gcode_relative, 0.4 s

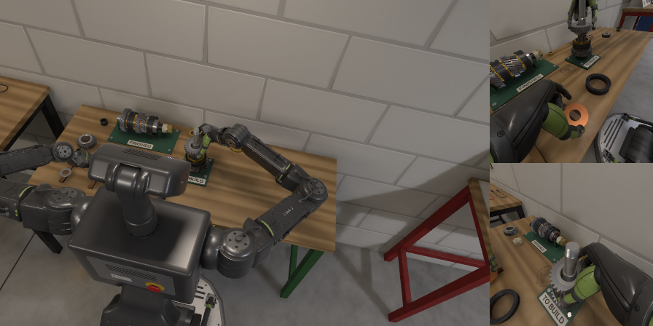R 478 12 923, -21 47 -85, 90 44 2, 53, tips 14 -1 125, 14 90 126, 6 45 63, -10 43 56, -22 41 51. L 310 251 826, -25 -45 -86, -87 49 -1, 41, tips 15 -9 124, 15 -86 125, 6 -44 74, -10 -40 66, -21 -39 60. Base. Camera -280 -214 1895, 60 3 -80, 20 -97 12

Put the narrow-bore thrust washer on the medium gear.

T1 G91 G1 X-0.1 Y-1.6 Z0.4 A0.0 B0.0 C0.0 S37.9
T2 G91 G1 X0.2 Y-1.5 Z-0.5 A0.0 B0.0 C0.0 S41.0
